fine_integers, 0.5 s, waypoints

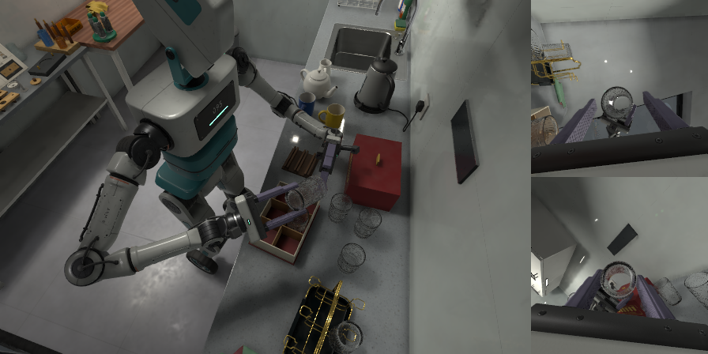R 479 -110 302, 64 76 10, 54 -35 -76, 70. L 513 14 269, 18 -94 29, -6 28 96, 96. Base. Camera 611 -519 1000, -29 50 -81, 87 48 -1
47867,-10958,30234,-15773,-54,-11180,6988,51255,1446,26947,12770,1219,1681,9642,0,0,0

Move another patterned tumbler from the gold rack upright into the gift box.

47852,-10947,30309,-15732,-52,-11196,6048,51071,-1625,26900,12044,911,1071,9142,0,0,0
